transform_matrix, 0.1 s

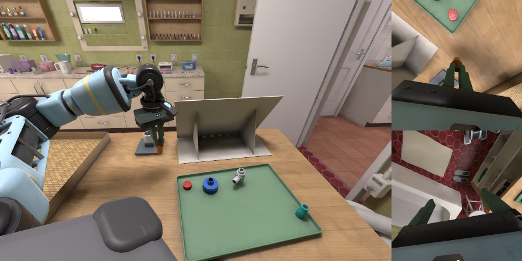R 355 -336 255, 0 0 -100, 0 100 0, 110. L 390 483 158, -1 1 -100, -99 10 1, 11. Base. Head 48 32. Camera 186 67 477, 57 63 -53, 74 -67 0
right matrix: -1.000 -0.001 0.002 0.355 -0.001 1.000 0.001 -0.336 -0.002 0.001 -1.000 0.255; gripper: 0.110
left matrix: -0.100 -0.995 -0.008 0.390 -0.995 0.100 0.006 0.483 -0.005 0.008 -1.000 0.158; gripper: 0.011
base: 0.000 0.000 0.000
head: 0.836 0.558

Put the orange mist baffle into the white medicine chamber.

right matrix: -1.000 0.000 0.001 0.355 0.000 1.000 0.000 -0.336 -0.001 0.000 -1.000 0.254
left matrix: -0.100 -0.995 -0.008 0.388 -0.995 0.100 0.011 0.537 -0.010 0.009 -1.000 0.160; gripper: 0.000
head: 0.834 0.558
